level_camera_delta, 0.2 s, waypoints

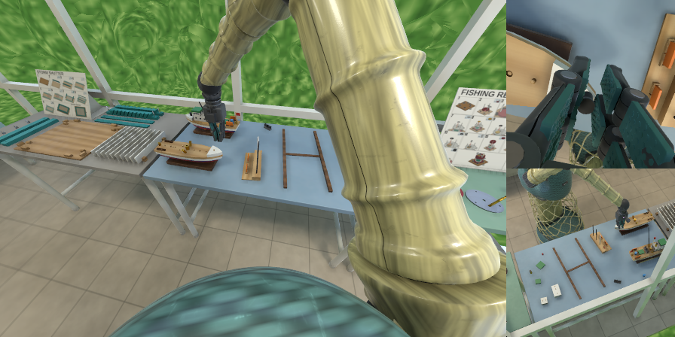R -157 444 664, 1 100 0, 98 -1 -21, 14. Base. Camera 1408, 0 71 71, 100 0 0

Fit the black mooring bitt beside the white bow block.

R477518487500500501486
